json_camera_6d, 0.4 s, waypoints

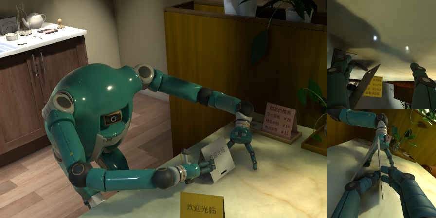R 178 212 1587, 77 -13 63, 61 -14 -78, 0, tips 0 -9 145, 12 5 146, -12 6 146. L 297 221 1682, -20 94 -27, 95 11 -31, 126, tips 0 75 145, 12 -74 146, -12 -74 147. Base. Camera 1687, -7 -91 -41
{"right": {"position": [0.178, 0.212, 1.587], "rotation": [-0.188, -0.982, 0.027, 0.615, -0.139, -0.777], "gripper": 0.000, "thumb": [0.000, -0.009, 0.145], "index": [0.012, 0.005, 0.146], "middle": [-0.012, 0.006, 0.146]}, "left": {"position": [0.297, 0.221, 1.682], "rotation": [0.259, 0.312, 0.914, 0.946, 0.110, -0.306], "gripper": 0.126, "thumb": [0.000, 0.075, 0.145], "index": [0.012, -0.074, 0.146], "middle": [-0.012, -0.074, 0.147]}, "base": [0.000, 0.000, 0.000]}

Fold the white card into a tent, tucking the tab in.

{"right": {"position": [0.176, 0.214, 1.589], "rotation": [-0.171, -0.985, 0.011, 0.623, -0.117, -0.773], "gripper": 0.000, "thumb": [0.000, 0.000, 0.141], "index": [0.012, 0.000, 0.145], "middle": [-0.012, -0.003, 0.142]}, "left": {"position": [0.299, 0.227, 1.685], "rotation": [0.278, 0.306, 0.910, 0.944, 0.089, -0.318], "gripper": 0.117, "thumb": [0.000, 0.075, 0.146], "index": [0.012, -0.062, 0.151], "middle": [-0.012, -0.074, 0.147]}, "base": [0.000, 0.000, 0.000]}
